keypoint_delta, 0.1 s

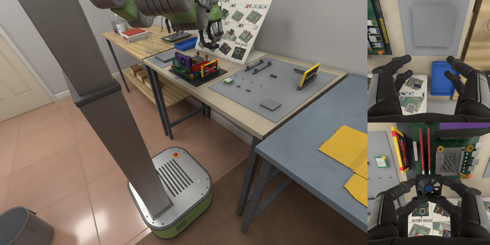R 100 258 843, -1 100 0, -56 -1 83, 52, tips 18 -34 146, 18 34 146, -18 6 138, -18 -6 138. L -82 250 1112, 0 100 0, -56 0 83, 72, tips 18 44 147, 18 -44 147, -18 -44 147, -18 44 147. Base. Camera 1193, -9 66 74, 99 13 0

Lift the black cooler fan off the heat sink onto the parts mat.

R549502477493499512510500487t500513497i500481496m500512505r500488505 L500500500t500500500i500500500m500500500r500500500 B500500500
